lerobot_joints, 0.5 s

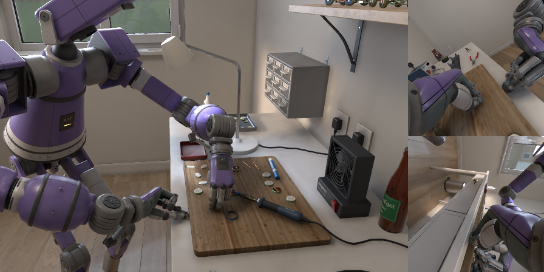R joints 98 38 -99 84 -13 32 3, 542 20 775, 62 64 -45, -69 72 7, 0, tips 15 41 123, 17 52 124, 7 44 66, -10 42 58. L joints 78 30 -42 84 62 -65 -11, 603 88 790, -3 -11 -99, -71 70 -6, 0, tips 15 -48 122, 23 -46 123, 5 -45 122, -11 -43 56. Torso joints 345. Camera 1049 -498 1316, -58 71 -40, 78 63 -1
{"right_j1.pos": 98.3, "right_j2.pos": 37.9, "right_j3.pos": -99.1, "right_j4.pos": 84.2, "right_j5.pos": -12.9, "right_j6.pos": 31.7, "right_j7.pos": 2.6, "right_grip.pos": 0, "right_thumb_x.pos": 15.3, "right_thumb_y.pos": 41.0, "right_thumb_z.pos": 123.5, "right_index_x.pos": 16.8, "right_index_y.pos": 52.4, "right_index_z.pos": 124.2, "right_middle_x.pos": 6.7, "right_middle_y.pos": 44.0, "right_middle_z.pos": 65.9, "right_ring_x.pos": -9.9, "right_ring_y.pos": 42.0, "right_ring_z.pos": 58.1, "left_j1.pos": 77.6, "left_j2.pos": 29.6, "left_j3.pos": -42.1, "left_j4.pos": 84.1, "left_j5.pos": 62.4, "left_j6.pos": -65.0, "left_j7.pos": -11.4, "left_grip.pos": 0, "left_thumb_x.pos": 15.1, "left_thumb_y.pos": -48.4, "left_thumb_z.pos": 121.5, "left_index_x.pos": 22.7, "left_index_y.pos": -46.2, "left_index_z.pos": 123.5, "left_middle_x.pos": 5.2, "left_middle_y.pos": -45.3, "left_middle_z.pos": 121.9, "left_ring_x.pos": -10.5, "left_ring_y.pos": -42.9, "left_ring_z.pos": 55.9, "t1.pos": 345.1}

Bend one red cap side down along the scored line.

{"right_j1.pos": 98.3, "right_j2.pos": 37.8, "right_j3.pos": -99.0, "right_j4.pos": 83.7, "right_j5.pos": -12.9, "right_j6.pos": 32.3, "right_j7.pos": 2.6, "right_grip.pos": 0, "right_thumb_x.pos": 14.6, "right_thumb_y.pos": 37.8, "right_thumb_z.pos": 124.5, "right_index_x.pos": 15.9, "right_index_y.pos": 56.3, "right_index_z.pos": 126.1, "right_middle_x.pos": 5.7, "right_middle_y.pos": 43.8, "right_middle_z.pos": 74.6, "right_ring_x.pos": -9.9, "right_ring_y.pos": 39.9, "right_ring_z.pos": 66.6, "left_j1.pos": 76.6, "left_j2.pos": 29.0, "left_j3.pos": -43.0, "left_j4.pos": 82.2, "left_j5.pos": 62.1, "left_j6.pos": -64.4, "left_j7.pos": -12.4, "left_grip.pos": 0, "left_thumb_x.pos": 20.7, "left_thumb_y.pos": -80.0, "left_thumb_z.pos": 100.5, "left_index_x.pos": 18.1, "left_index_y.pos": -30.6, "left_index_z.pos": 114.5, "left_middle_x.pos": 4.3, "left_middle_y.pos": -31.1, "left_middle_z.pos": 112.7, "left_ring_x.pos": -10.5, "left_ring_y.pos": -43.1, "left_ring_z.pos": 56.5, "t1.pos": 344.4}
